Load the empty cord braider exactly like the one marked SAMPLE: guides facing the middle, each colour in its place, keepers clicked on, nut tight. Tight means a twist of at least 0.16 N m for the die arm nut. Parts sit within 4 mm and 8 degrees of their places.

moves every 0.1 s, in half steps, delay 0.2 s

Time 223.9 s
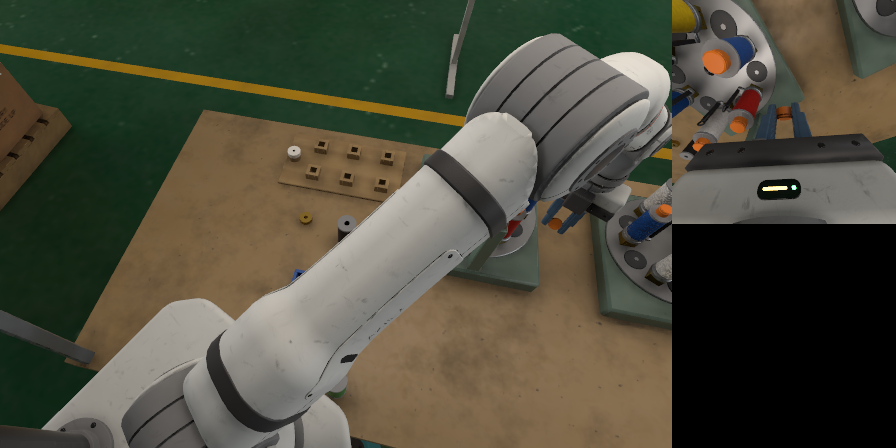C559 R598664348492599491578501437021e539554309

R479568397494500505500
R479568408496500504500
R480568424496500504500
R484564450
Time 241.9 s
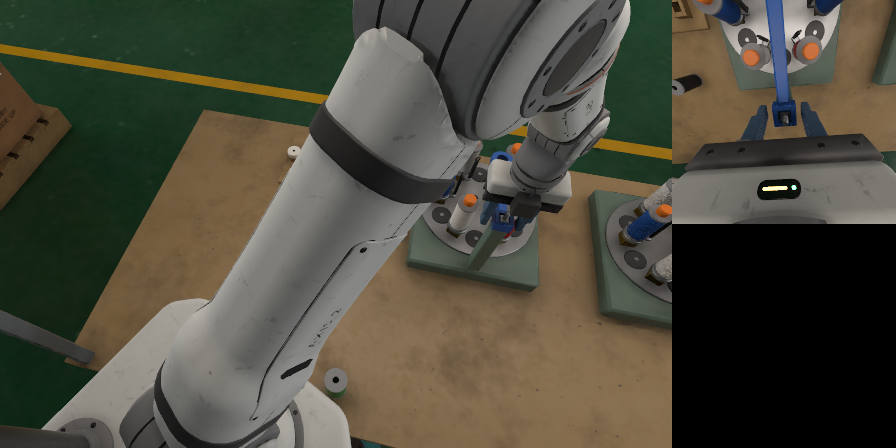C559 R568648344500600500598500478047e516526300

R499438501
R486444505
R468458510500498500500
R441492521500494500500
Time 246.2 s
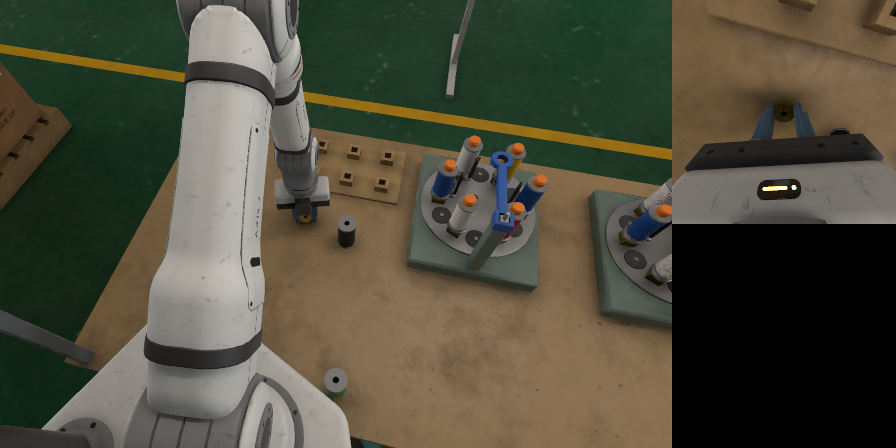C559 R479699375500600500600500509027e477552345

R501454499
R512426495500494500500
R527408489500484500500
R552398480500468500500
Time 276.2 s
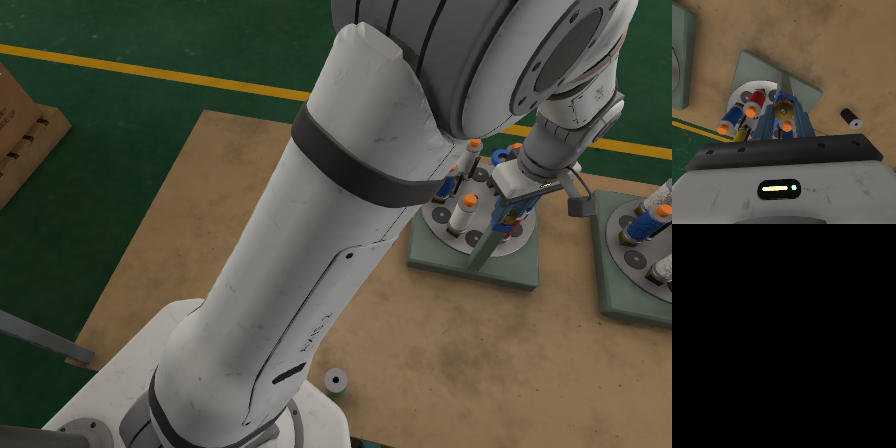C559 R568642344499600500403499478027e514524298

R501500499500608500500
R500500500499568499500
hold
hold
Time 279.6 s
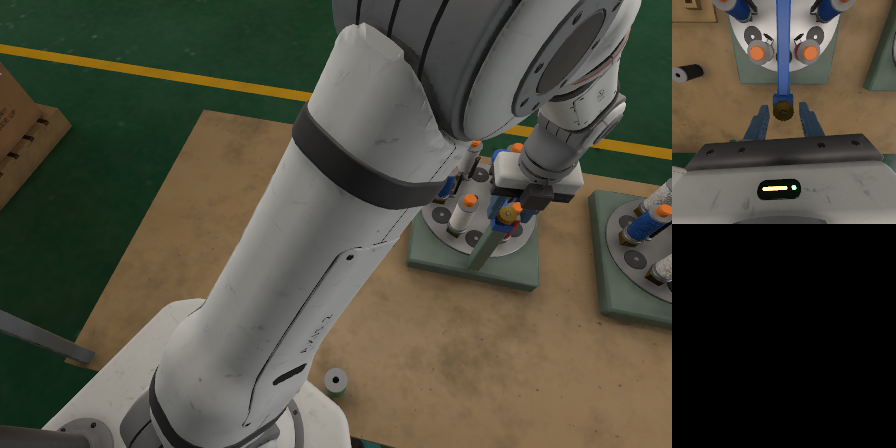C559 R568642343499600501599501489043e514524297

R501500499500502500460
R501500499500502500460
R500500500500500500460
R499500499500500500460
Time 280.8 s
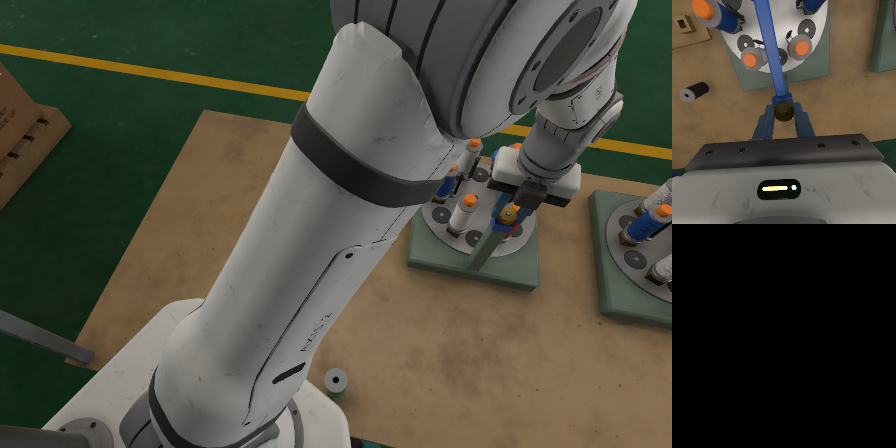C559 R568642344500600500591500458027e513524298

R500500500500618500500
R500498500500618500500
R499498501500618500500
R499498501500620500500
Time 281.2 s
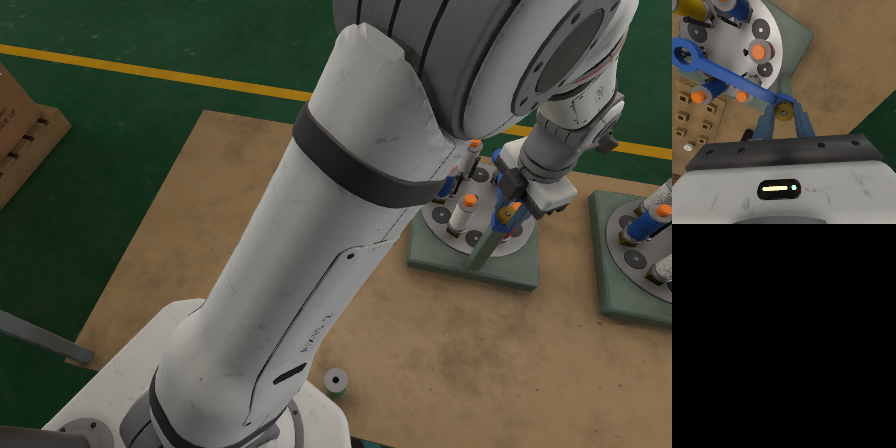C559 R568642343500600500525500403027e514524298

R499498501500620500500
R499498501500618500500
R499498501500618500500
R500498503500618500500
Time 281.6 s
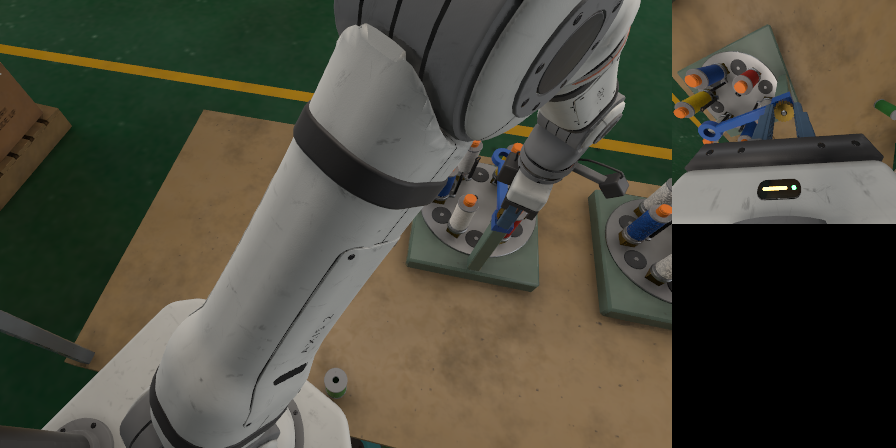C559 R568642343499600500441499419027e514524298

R500498503500618500500
R500498503500618500500
R500498503500610500500
R501498501500572500500
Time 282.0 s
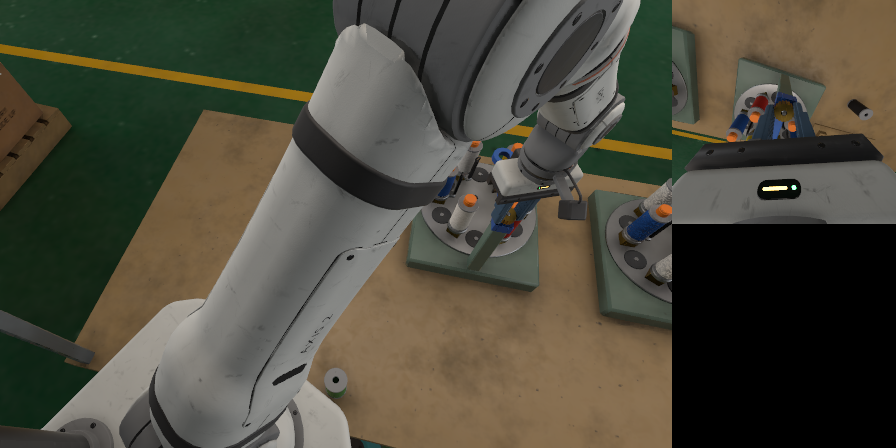C559 R568642343499600500402499483027e514524297

hold
R500498500500506500500
hold
hold
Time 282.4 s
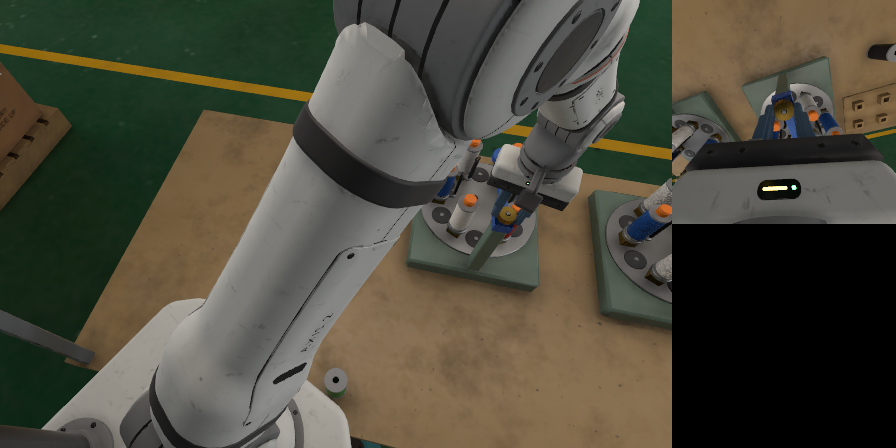C559 R568642344499600500410499544027e514524298

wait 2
R500498500500522500500
R500498500500538500500
R500498500500530500500
hold
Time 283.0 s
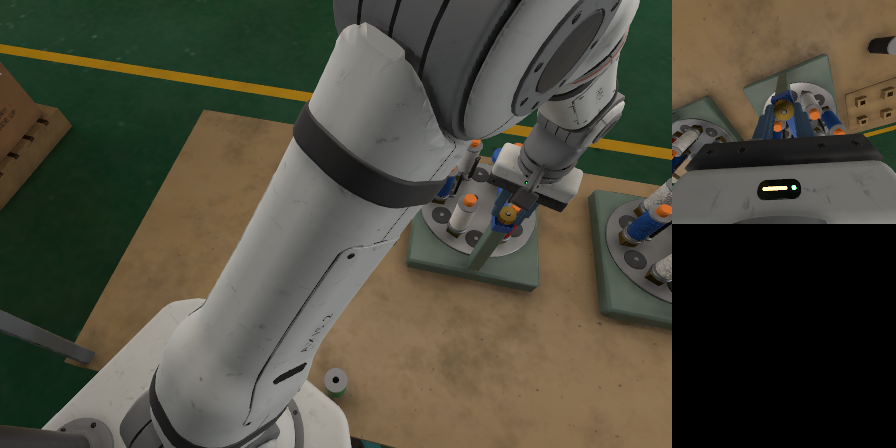C559 R568642344499600500413499549027e514524298

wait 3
R499498499
hold
R499496499
hold
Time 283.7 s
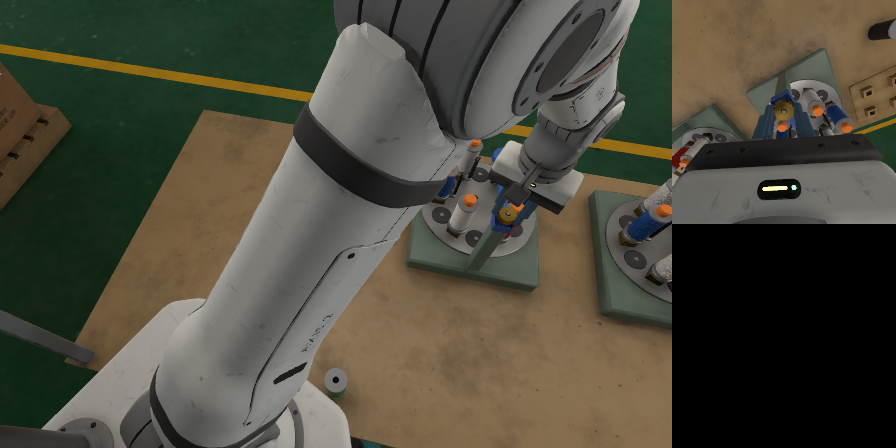C559 R568642344499600500419499559027e514524298

hold
R499496499500502500516
hold
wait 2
R500502500500474500500
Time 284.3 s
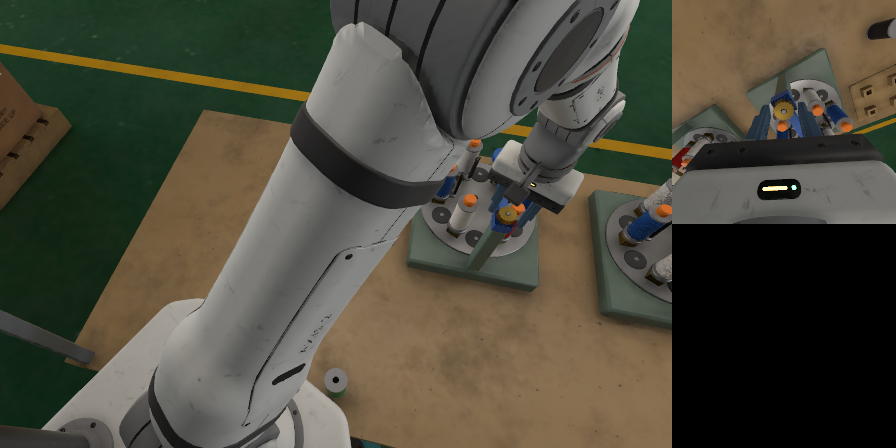C559 R568642343500600500420500560043e513524297

R499500499500428500500
R499500499500396500500
R500498500500384500500
R500500500500408500500
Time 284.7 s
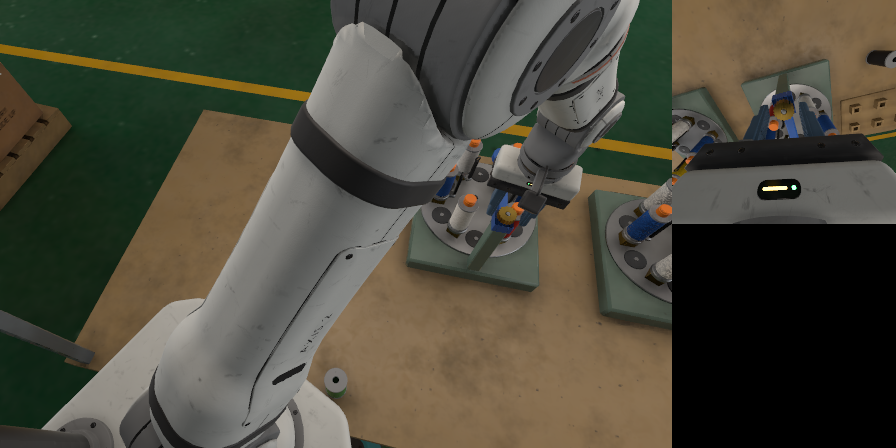C559 R568642343500600500404500529043e513524297

R500500500500456500500
hold
R500498500500500500500
hold
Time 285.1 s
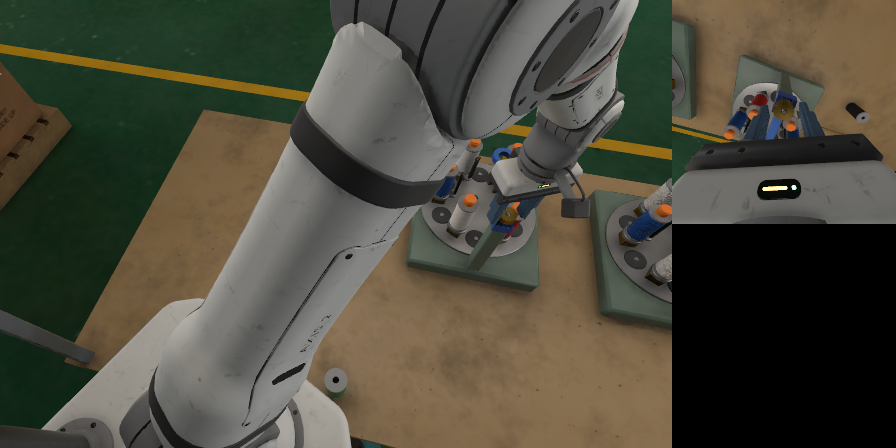C559 R568642343500600500403500477043e513524297

R500500500500500500460
R500500500500500500460
R500500500500500500460
R500500500500500500462
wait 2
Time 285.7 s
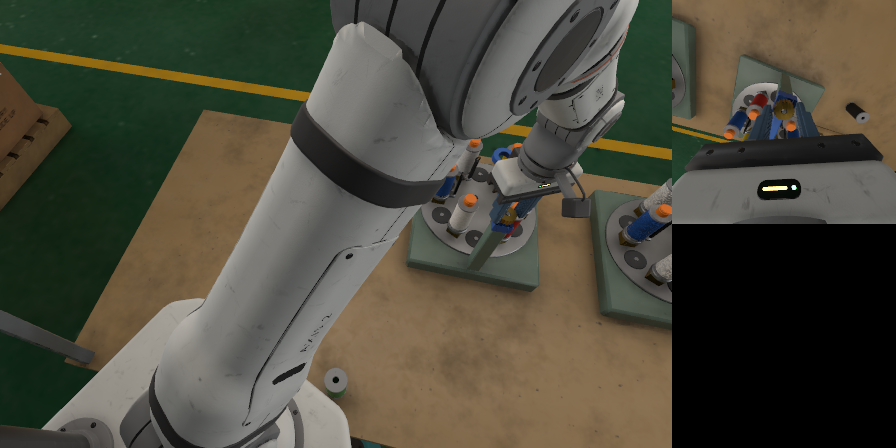C559 R568642344500600500403500477030e513524297

R500500500500522500500
R500500500500558500500
R500500500500584500500
R500500500500594500500
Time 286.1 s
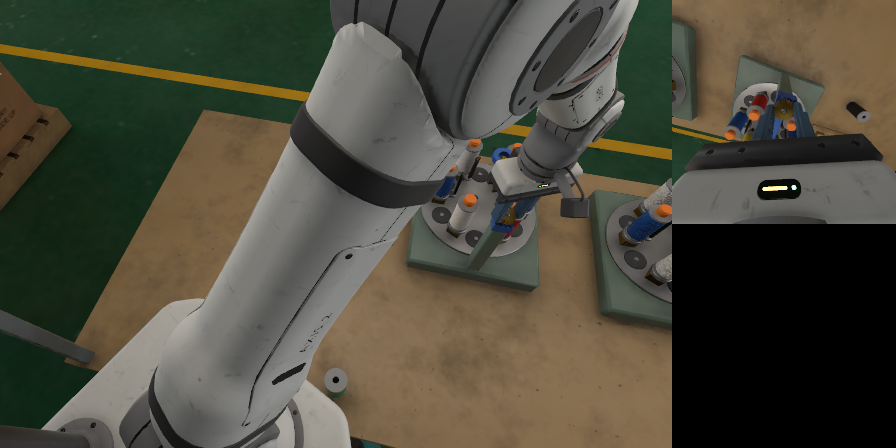C559 R568642343500600500401500483027e513524297

R499500499500576500500
R499500499500538500500
hold
hold
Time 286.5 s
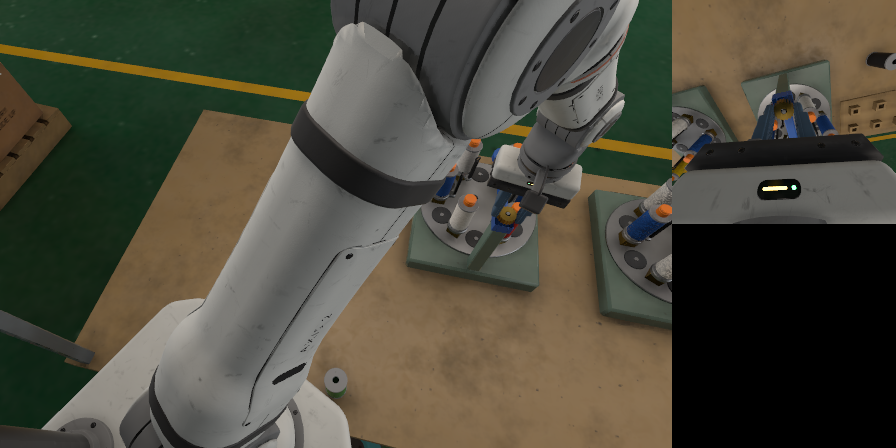C559 R568642344500600500409500541027e513524297

R500498500500520500500
R500498500500536500500
R500500500500530500500
hold
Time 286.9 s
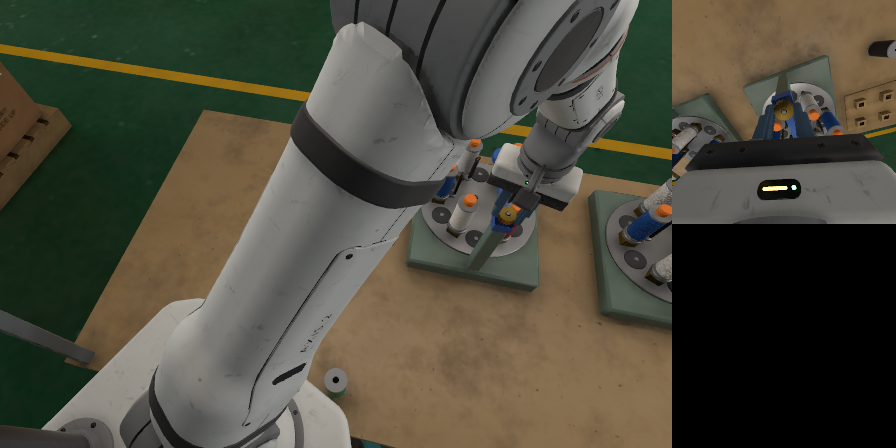C559 R568642343500600500411500546027e513524297

hold
hold
hold
hold
hold
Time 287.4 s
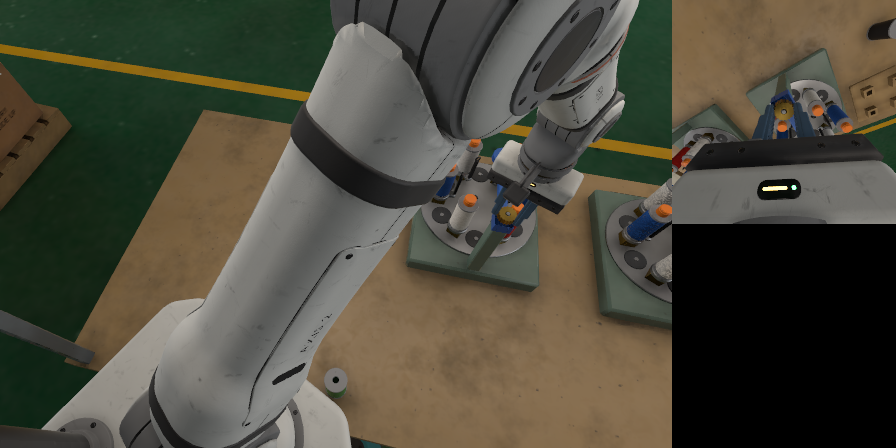C559 R568642343500600500420500560027e513524297

hold
R500502500500502500516
hold
hold
R500500500
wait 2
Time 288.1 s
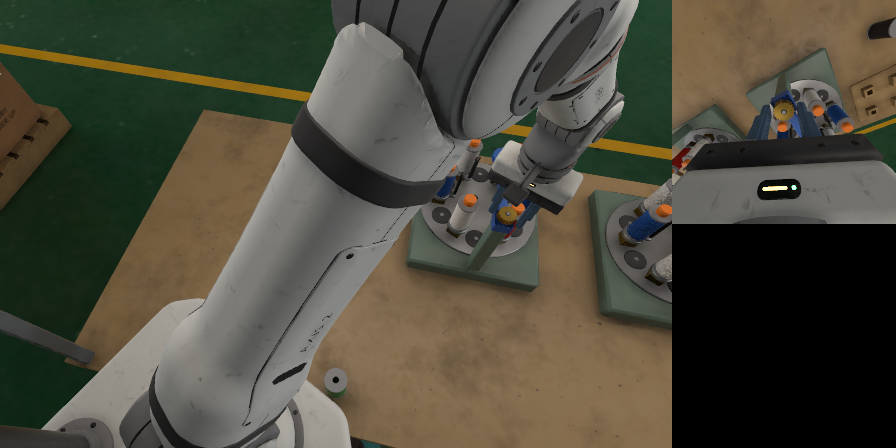C559 R568642343500600500420500560042e514524298

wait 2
R500484500
R500470500
R500466500
R496472501500498500500
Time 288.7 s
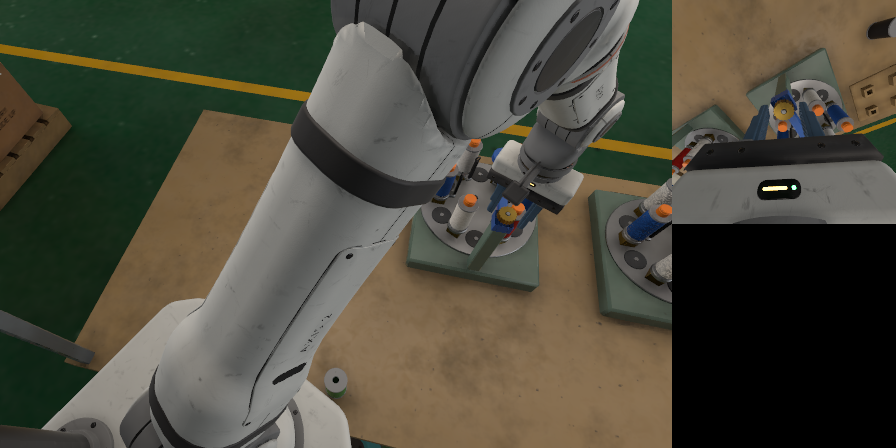C559 R568641344500600500420500561043e513523297

R481484515500494500500
R463494531500490500500
R440500549500484500500
R422500563500478500504
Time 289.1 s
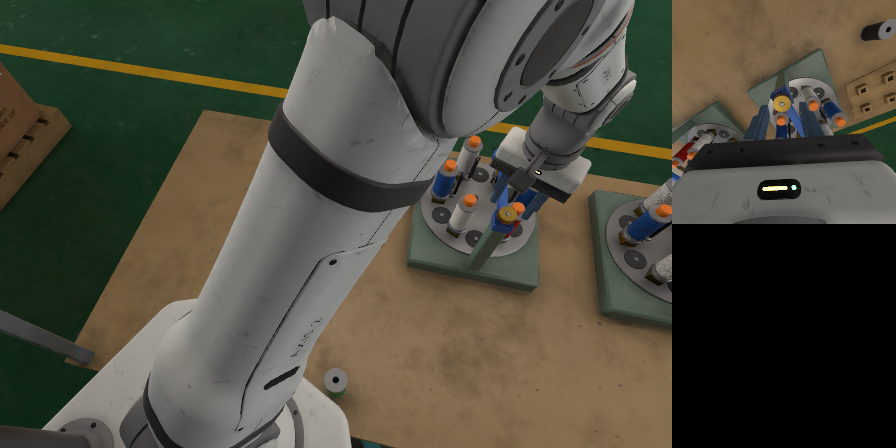C559 R567635345500600500419500559043e510521296

R409500572500474500500
R403504575500474500500
R403516575501474501500
R406532575501474501500
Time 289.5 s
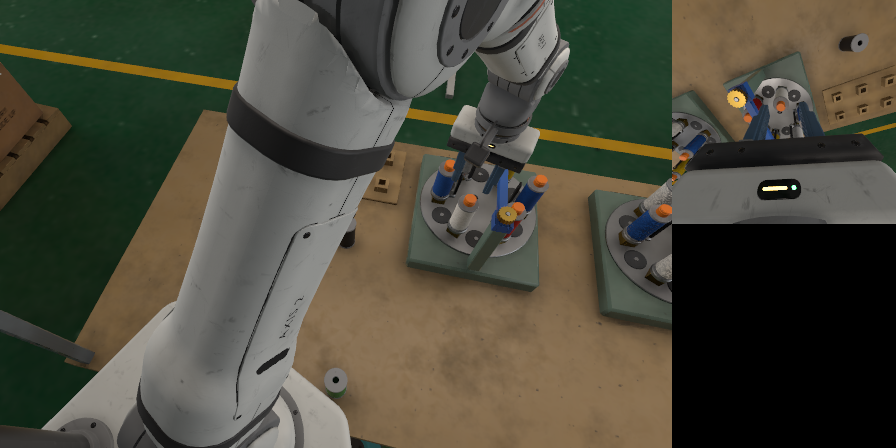C559 R551635357500600500411500546044e503520301

R406550575501474501500
R404562576501474501500
R404568576500474500500
R404568576500474500500
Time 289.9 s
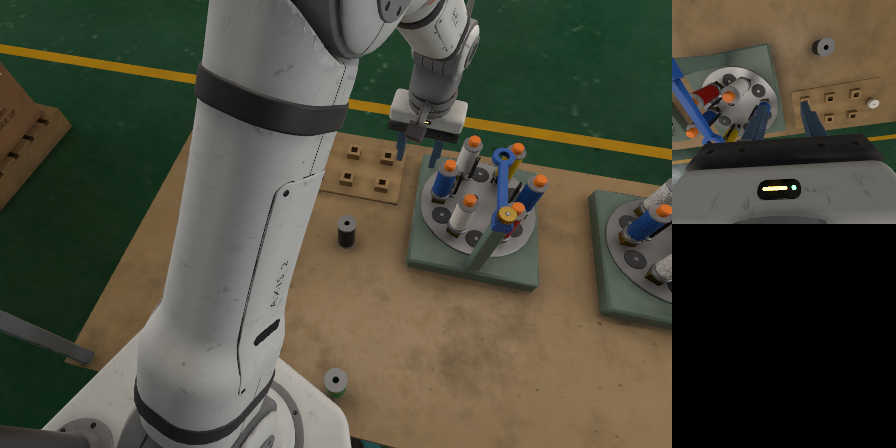C559 R530642373500600500404500528047e496523311

R404570576501472501500
R404570576501472501500
R404570576501474501500
R404570576501474501500
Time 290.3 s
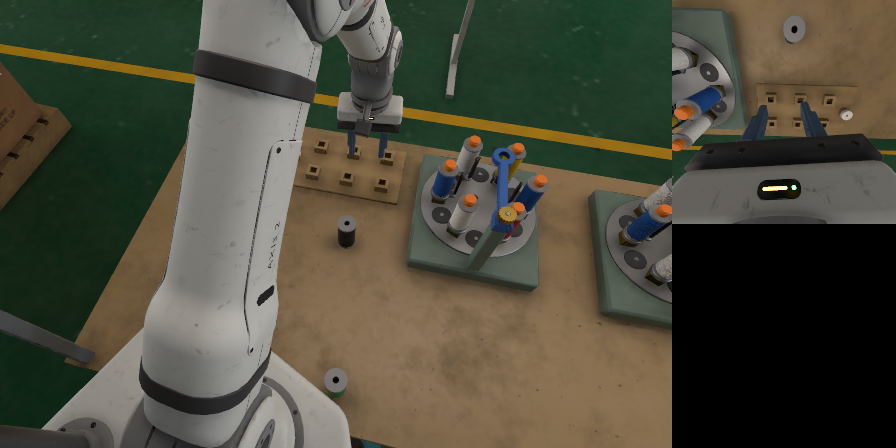C559 R509657390500600499400500508047e489533326

R404570576501474501500
R406570575501474501500
R412568572503476500500
R420562564503478500500
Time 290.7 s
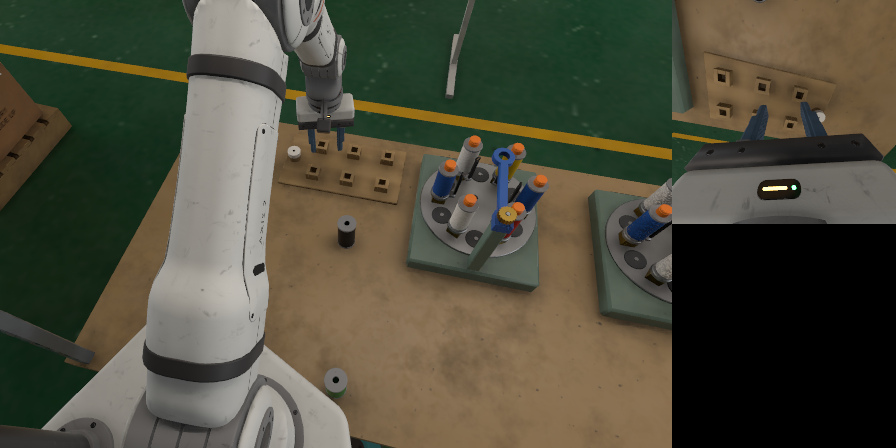C559 R491670404500600499400500491047e480547341

R443546547501484501500
R465530529501490501500
R485514513
hold
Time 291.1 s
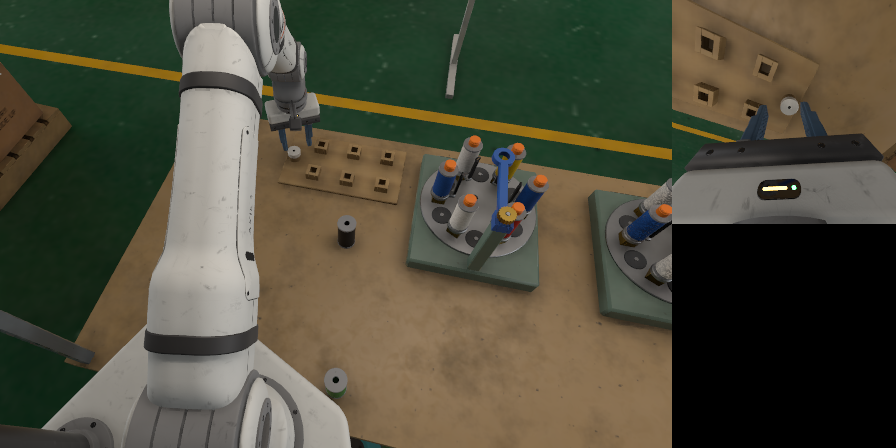C559 R472684419500600499404500473047e470562351

R501498501
R501498501500500500500
hold
hold
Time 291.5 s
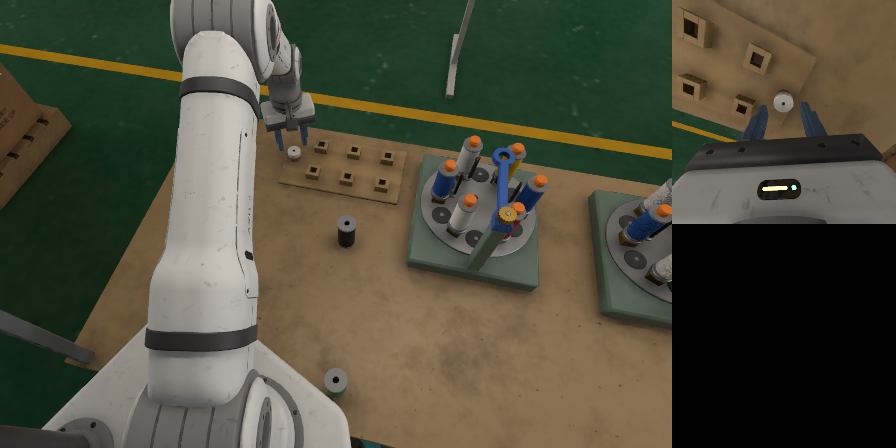C559 R470686421500600500404499471047e469565352

R499518499
R499536499
R499538499
R501526499
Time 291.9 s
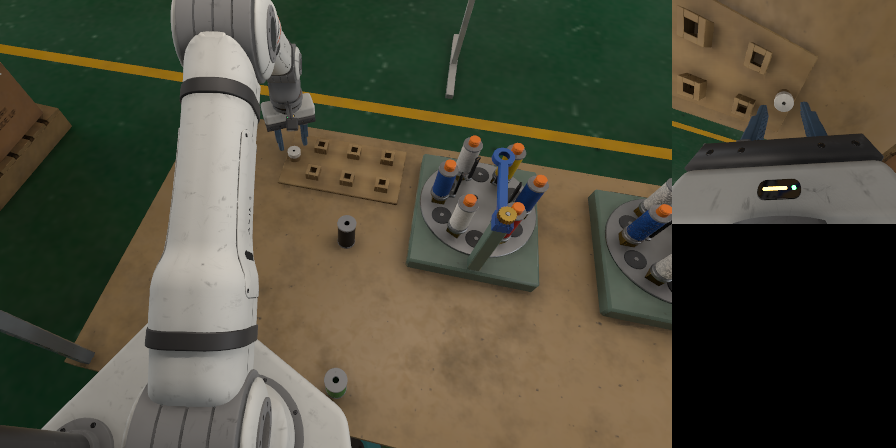C559 R470687421500600500404500471047e469566352

R501512499
hold
hold
R499498499500500500460
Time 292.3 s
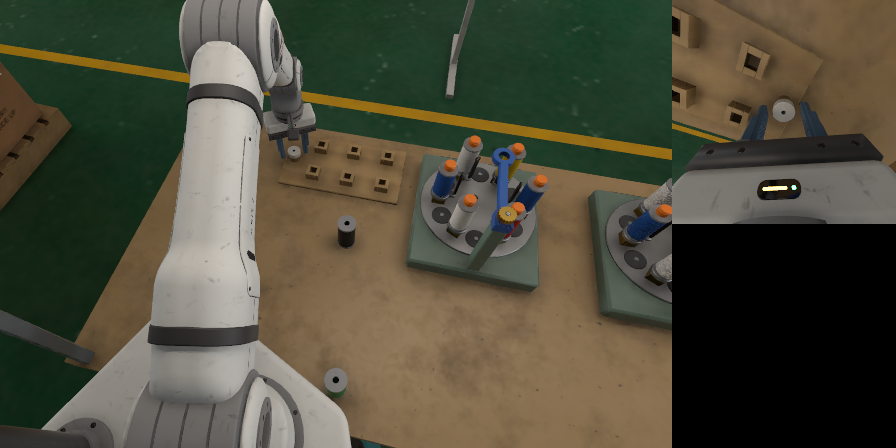C559 R470694421500600500404499471047e470570354

R499498499500500500460
R500500500500500500460
R500500500500500500460
R500500500500500500464
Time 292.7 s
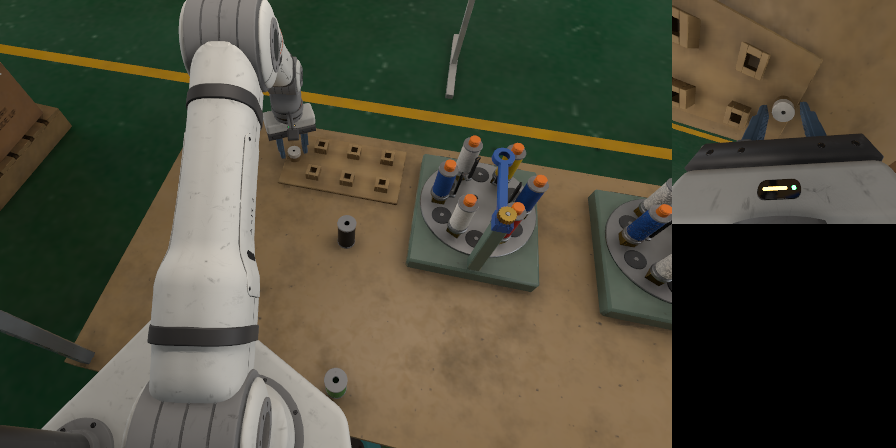C559 R470693421500600500404500471041e469570354

hold
hold
hold
R500484500
R500468500
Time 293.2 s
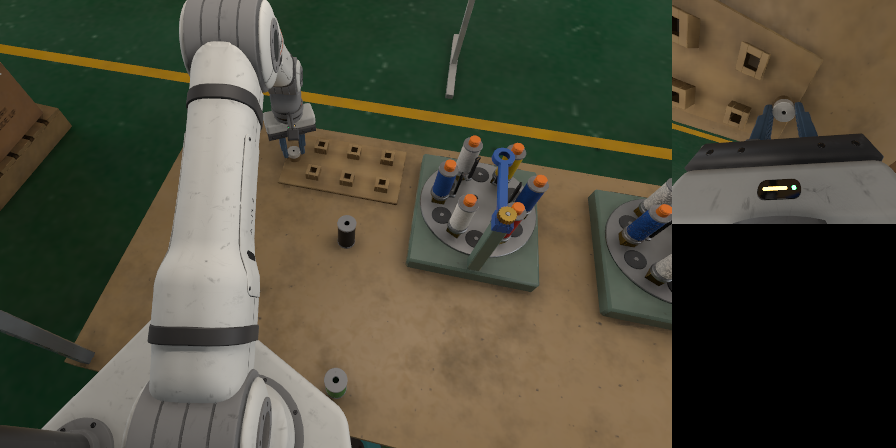C559 R470694421500600500404500471031e469570354

R501448499
R506436497
R522430491
R545430481
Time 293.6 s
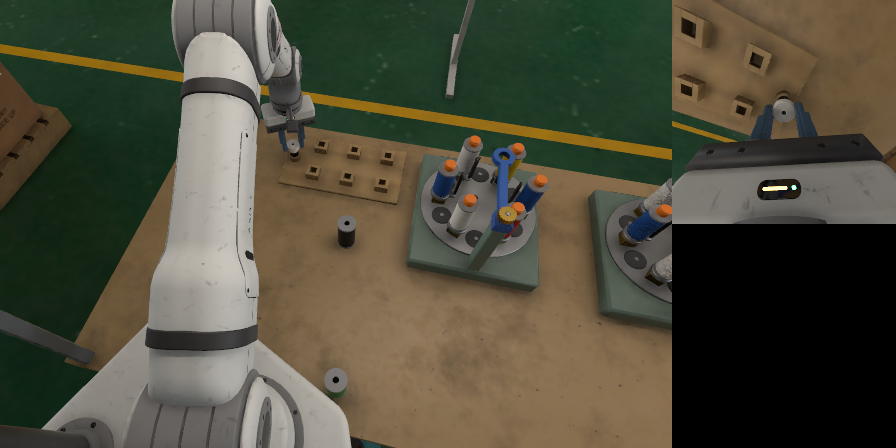C559 R470687421500600500404500471031e469565352

R577430468
R600430461
R614430456
R617430453499500499500
